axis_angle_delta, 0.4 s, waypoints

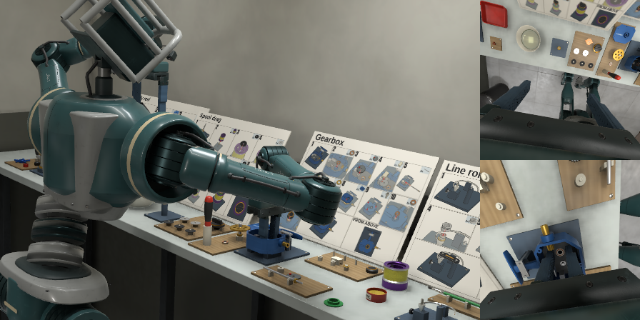R 427 -122 842, 0 1 -100, -100 -1 0, 22. L 330 276 1131, 0 0 -100, 0 -100 0, 110. Base. Camera -811 -1435 1416, 64 74 -20, 76 -64 5

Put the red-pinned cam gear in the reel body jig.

right position: 0.0 -0.1 2.4; rotation: -0.50 -0.13 0.86 0.6; gripper: 1.4
base: 0.0 0.0 0.0
